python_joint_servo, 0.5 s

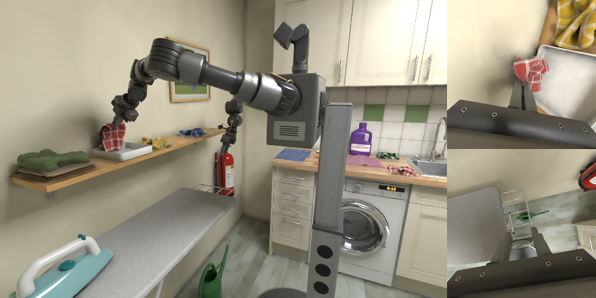R joints 98 24 -116 121 -65 -25 2, 499 -164 1101, 35 4 -94, 3 -100 -3, 40. L joints 115 42 -116 82 -48 -11 -139, 752 372 1325, 72 1 -70, -70 -1 -72, 3. Torso joints 948. Base. Camera -136 1072 1451, 44 -87 -23, -89 -45 -1
right.servo_j([1.712, 0.416, -2.033, 2.105, -1.136, -0.443, 0.042])
right.gripper.move(0.040)
left.servo_j([2.002, 0.726, -2.031, 1.439, -0.846, -0.196, -2.421])
left.gripper.move(0.003)
torso.move(0.948)
base.move(0.000, 0.000, 0.000)

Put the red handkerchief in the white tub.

right.servo_j([1.711, 0.417, -2.033, 2.101, -1.134, -0.441, 0.038])
left.servo_j([1.983, 0.742, -2.035, 1.482, -0.844, -0.224, -2.407])
left.gripper.move(0.006)
